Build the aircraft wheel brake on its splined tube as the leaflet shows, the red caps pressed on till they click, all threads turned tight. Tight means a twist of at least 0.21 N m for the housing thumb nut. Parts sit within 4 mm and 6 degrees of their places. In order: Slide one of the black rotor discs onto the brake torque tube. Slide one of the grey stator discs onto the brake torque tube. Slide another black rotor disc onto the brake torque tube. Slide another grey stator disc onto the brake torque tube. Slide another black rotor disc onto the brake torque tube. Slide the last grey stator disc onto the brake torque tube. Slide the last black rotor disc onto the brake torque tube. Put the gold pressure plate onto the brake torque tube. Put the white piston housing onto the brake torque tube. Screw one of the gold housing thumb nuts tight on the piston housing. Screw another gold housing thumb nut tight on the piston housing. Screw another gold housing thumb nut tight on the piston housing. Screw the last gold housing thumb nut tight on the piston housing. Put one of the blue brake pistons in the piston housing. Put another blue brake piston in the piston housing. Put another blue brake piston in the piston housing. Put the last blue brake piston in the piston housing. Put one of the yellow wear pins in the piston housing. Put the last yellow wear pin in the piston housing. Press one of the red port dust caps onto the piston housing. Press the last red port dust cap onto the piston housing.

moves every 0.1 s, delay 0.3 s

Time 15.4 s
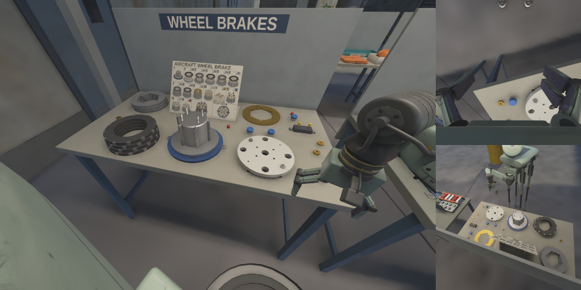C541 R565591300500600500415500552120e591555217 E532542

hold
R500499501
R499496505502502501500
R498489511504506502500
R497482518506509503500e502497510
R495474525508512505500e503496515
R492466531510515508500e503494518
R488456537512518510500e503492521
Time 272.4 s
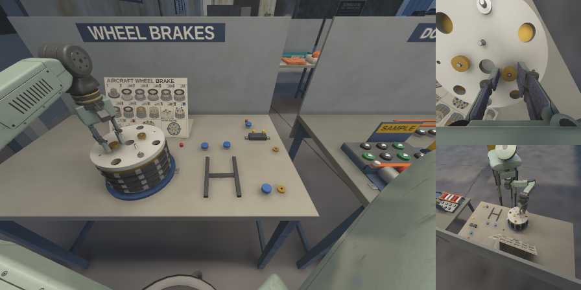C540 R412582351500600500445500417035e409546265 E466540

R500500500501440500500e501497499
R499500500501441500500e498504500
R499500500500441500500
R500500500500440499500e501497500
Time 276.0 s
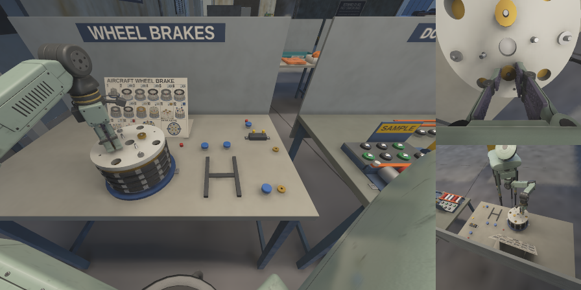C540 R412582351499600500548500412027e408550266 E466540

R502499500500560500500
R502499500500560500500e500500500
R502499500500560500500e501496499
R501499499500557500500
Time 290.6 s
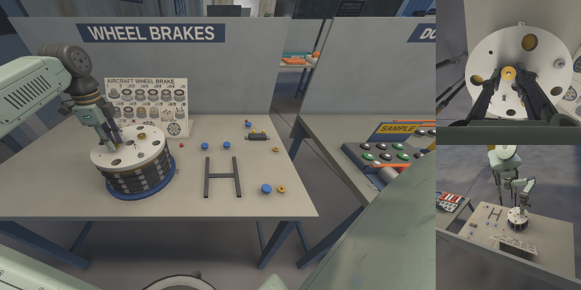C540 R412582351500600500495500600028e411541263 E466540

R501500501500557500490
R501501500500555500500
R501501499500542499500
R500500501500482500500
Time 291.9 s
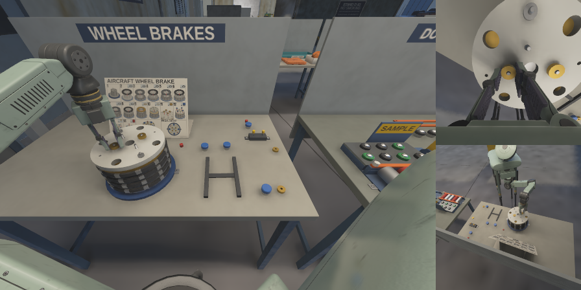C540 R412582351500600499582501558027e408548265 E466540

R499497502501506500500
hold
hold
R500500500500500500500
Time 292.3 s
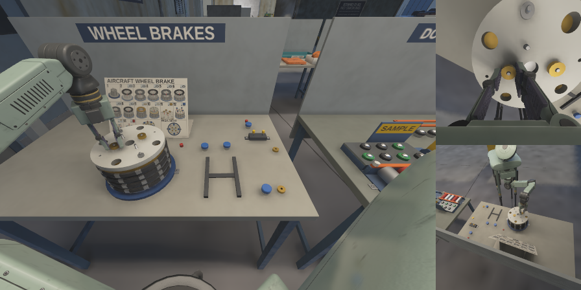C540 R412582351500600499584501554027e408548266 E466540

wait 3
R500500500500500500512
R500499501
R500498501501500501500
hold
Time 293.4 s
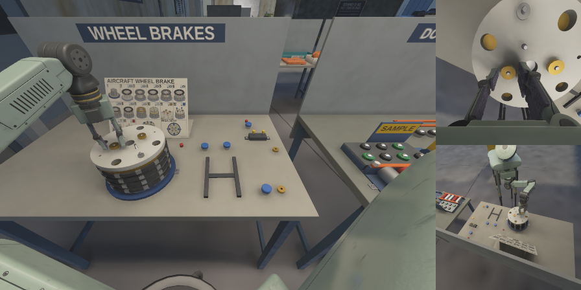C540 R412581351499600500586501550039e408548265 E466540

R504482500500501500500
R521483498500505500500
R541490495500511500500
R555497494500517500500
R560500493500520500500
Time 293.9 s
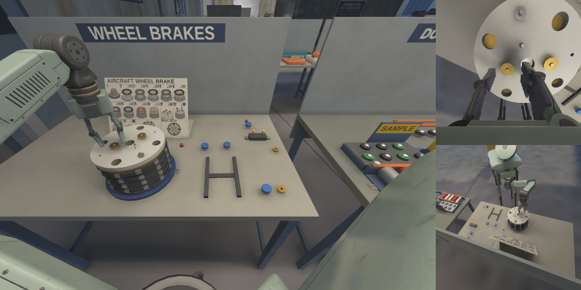C540 R414576351499600500587501549050e409546266 E466540

R563502493500519499500
R564505493499517499500
R564511493499518499500
R562516493500520499500
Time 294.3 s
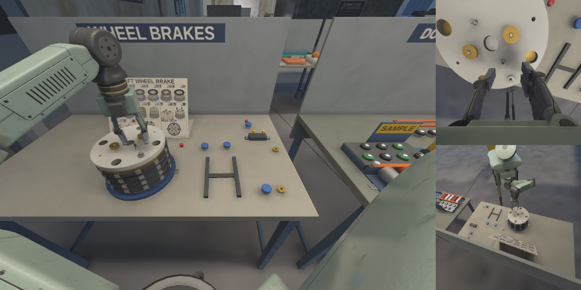C540 R437575348499600501597501526050e410544267 E466540

R563519493500521499500
R562521493499520499500e510507531
R562521493499519499500e513507534
R561521493500519499500e517505535
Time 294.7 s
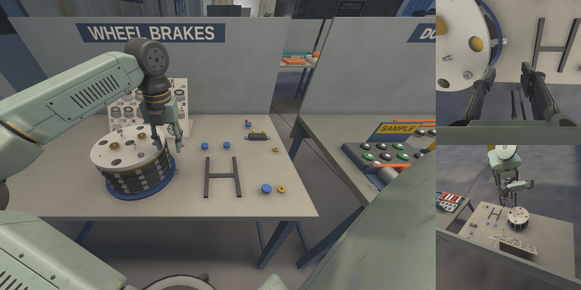C540 R464580345499600501600501498050e413544274 E466540

R562521493500519499500e522504537
R560520493500518500500e525504538
R561520493500518499500
R561520494500518499500
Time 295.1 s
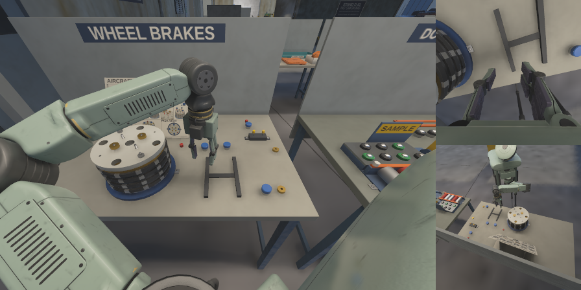C540 R491589342499600500595501469050e419546288 E466540

R560520493500518499500
R561521493500519499500
R559521494500519499500
R559521494500518499500
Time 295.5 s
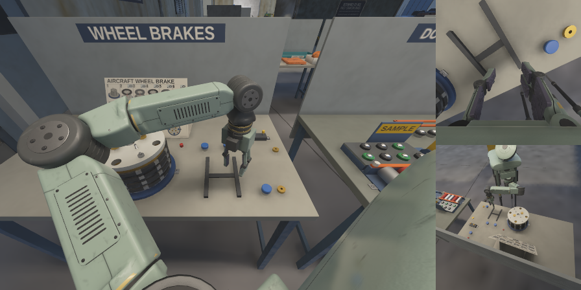C540 R518598339499600500583501445050e432547305 E466540

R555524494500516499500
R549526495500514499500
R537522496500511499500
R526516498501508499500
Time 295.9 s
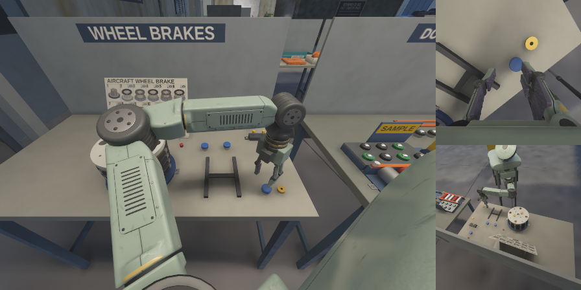C540 R543607336499600500565500424050e452550320 E466540

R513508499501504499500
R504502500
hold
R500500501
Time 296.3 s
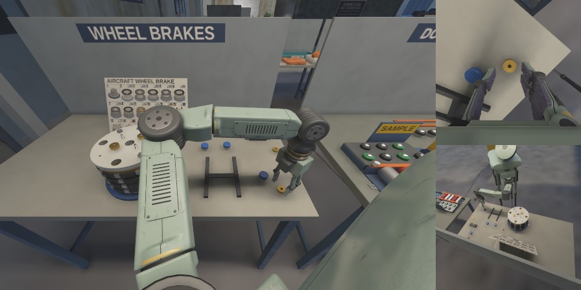C540 R558616334499600500553501415050e467554327 E466540

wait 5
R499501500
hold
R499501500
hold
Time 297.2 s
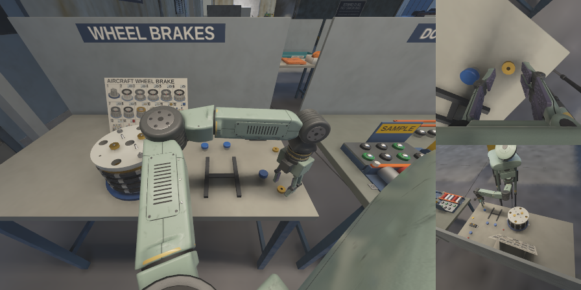C540 R558616335500600500553500415050e468554328 E466540

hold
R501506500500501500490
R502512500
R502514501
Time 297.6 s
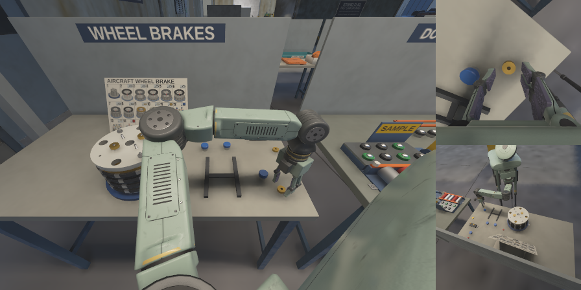C540 R558617335500600500553500415050e468555328 E466540

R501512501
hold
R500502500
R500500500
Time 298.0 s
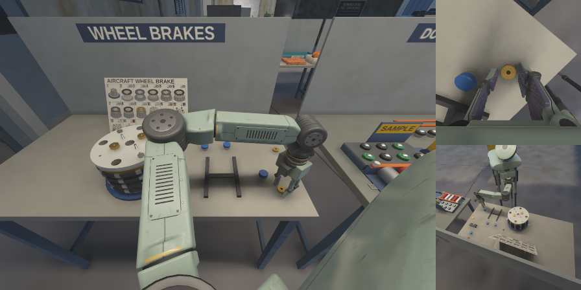C540 R559621335500600500552500415040e469556328 E466540

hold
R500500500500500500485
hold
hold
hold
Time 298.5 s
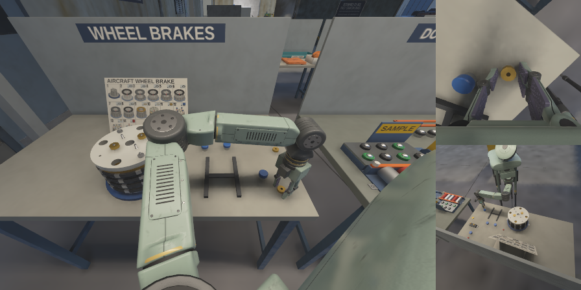C540 R559622335500600500552500415040e469557329 E466540

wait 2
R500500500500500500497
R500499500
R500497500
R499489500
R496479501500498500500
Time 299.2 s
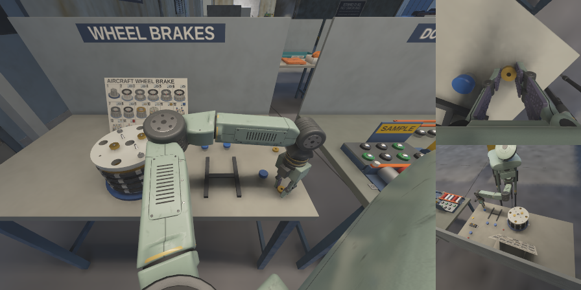C540 R559622335500600500552500415028e469557329 E466540

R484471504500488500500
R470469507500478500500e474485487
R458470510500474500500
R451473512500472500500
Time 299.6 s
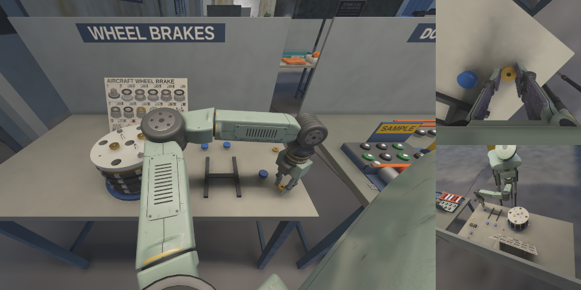C540 R558617335500600500553500415028e468555328 E466540

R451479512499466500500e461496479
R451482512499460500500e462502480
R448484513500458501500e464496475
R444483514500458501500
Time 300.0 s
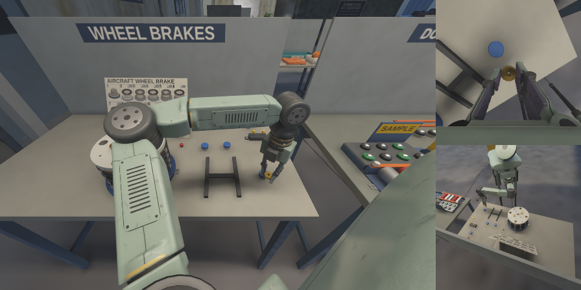C540 R541605339500600501580500440028e453548320 E466540

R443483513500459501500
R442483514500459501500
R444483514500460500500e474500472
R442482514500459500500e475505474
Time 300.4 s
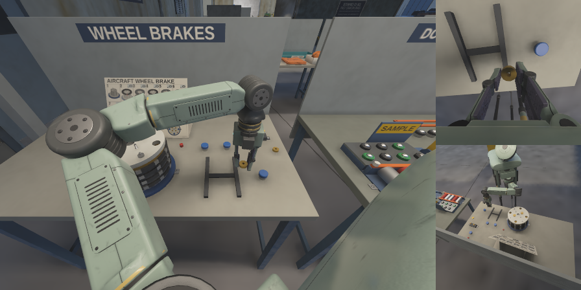C540 R519597345500600500600500497028e436546308 E466540

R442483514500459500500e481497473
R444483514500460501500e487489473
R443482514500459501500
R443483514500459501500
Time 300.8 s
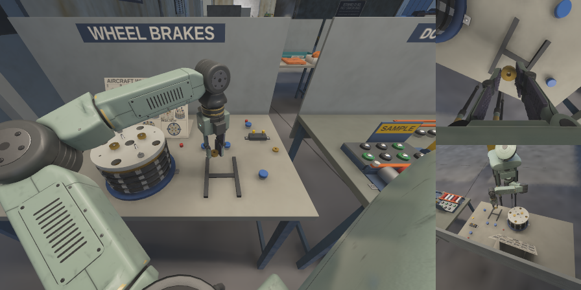C540 R493589351500600500583500556028e424545294 E466540

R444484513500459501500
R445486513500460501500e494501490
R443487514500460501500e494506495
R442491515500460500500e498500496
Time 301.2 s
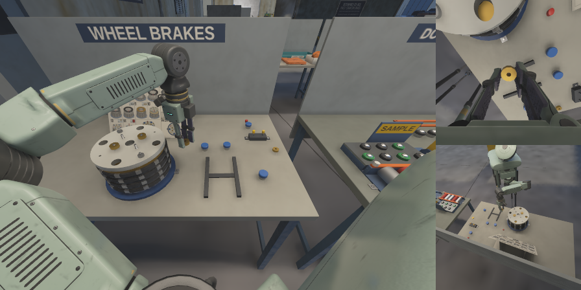C540 R468582357500600500534500594028e419539283 E466540

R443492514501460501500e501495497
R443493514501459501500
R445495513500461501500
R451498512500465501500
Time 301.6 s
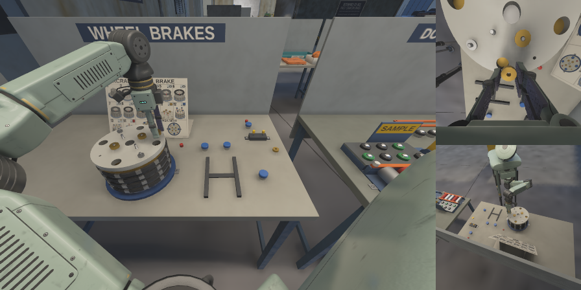C540 R443576363500600499474501596028e418539279 E466540

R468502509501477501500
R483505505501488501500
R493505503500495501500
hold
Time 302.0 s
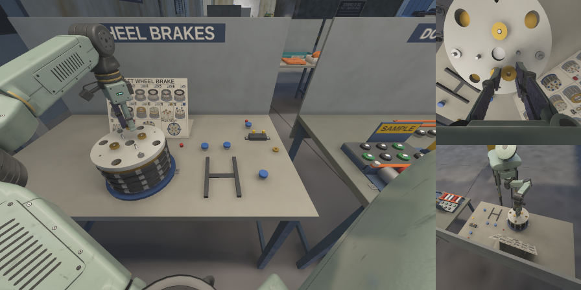C540 R420574368500600500425501566028e419538281 E466540

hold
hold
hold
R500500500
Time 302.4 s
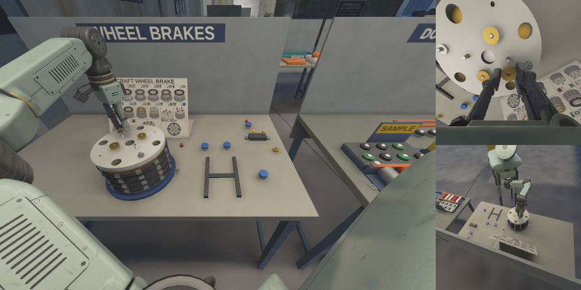C540 R415575369500600500417500556028e419539282 E466540

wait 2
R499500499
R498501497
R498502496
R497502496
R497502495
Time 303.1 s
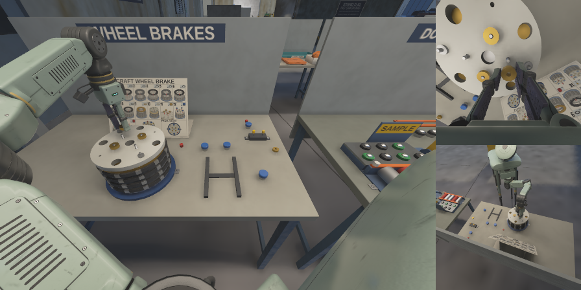C540 R414576369499600500418500557028e419539282 E466540

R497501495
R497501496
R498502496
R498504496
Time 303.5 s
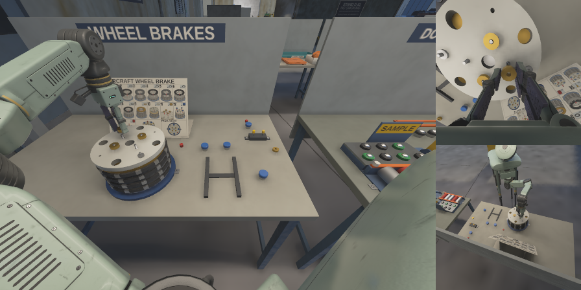C540 R413577367499600500418499557028e418539280 E466540

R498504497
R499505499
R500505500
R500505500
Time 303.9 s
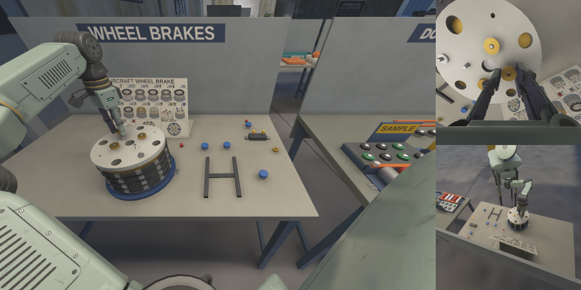C540 R412578365499600500418499557028e417539278 E466540

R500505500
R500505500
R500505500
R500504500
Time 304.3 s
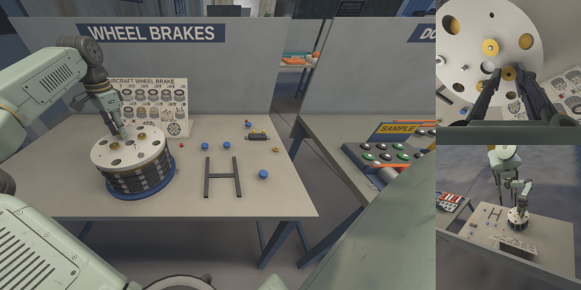C540 R412580365499600500418500557028e416540278 E466540

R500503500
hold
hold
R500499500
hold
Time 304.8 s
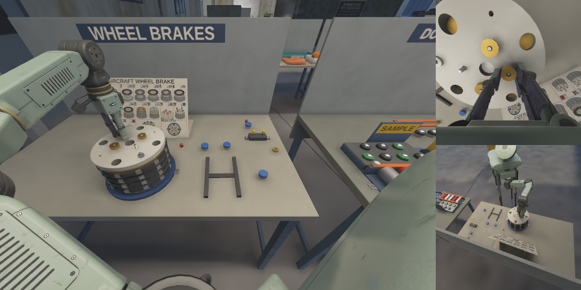C540 R412582365499600500418499557028e416541277 E466540

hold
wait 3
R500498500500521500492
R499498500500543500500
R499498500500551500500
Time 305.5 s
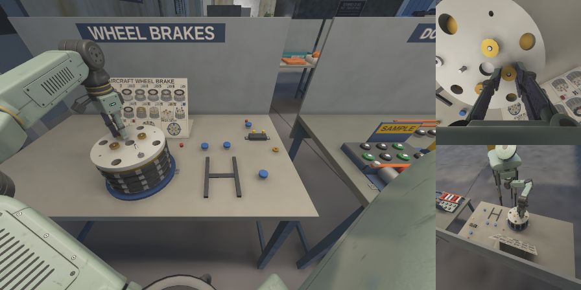C540 R412582365499600500418500557028e416541277 E466540

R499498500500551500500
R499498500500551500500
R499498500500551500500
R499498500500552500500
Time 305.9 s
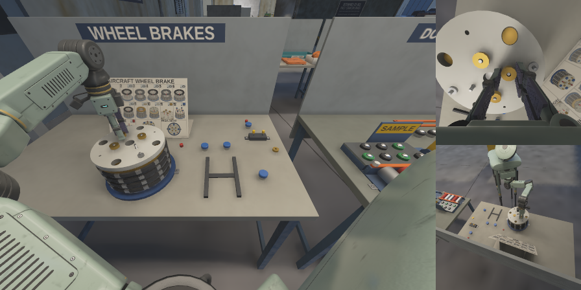C540 R412582365500600500465500594027e415543278 E466540

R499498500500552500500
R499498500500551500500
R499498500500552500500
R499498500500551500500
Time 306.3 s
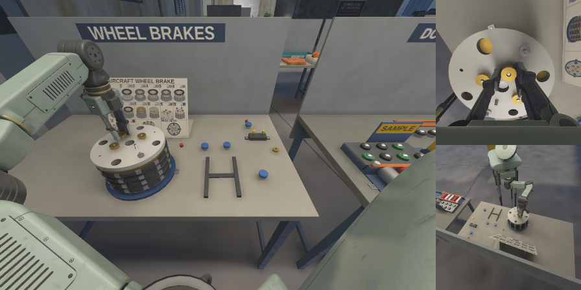C540 R412582365500600500540500592027e414546278 E466540

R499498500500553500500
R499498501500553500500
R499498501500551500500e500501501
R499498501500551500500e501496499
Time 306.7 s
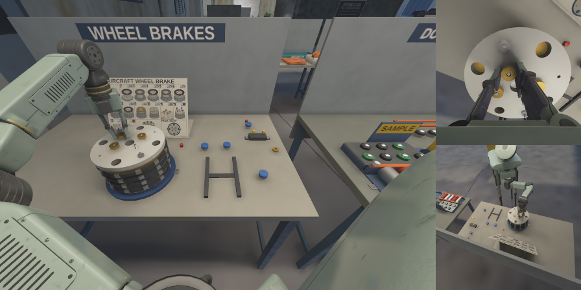C540 R412582365500600500593500537027e413549279 E466540

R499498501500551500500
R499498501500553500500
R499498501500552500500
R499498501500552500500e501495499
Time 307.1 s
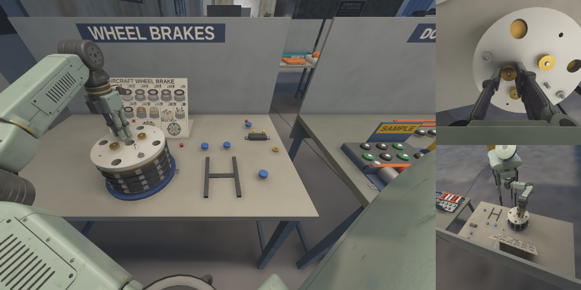C540 R412582365500600500592500461027e413550280 E466540

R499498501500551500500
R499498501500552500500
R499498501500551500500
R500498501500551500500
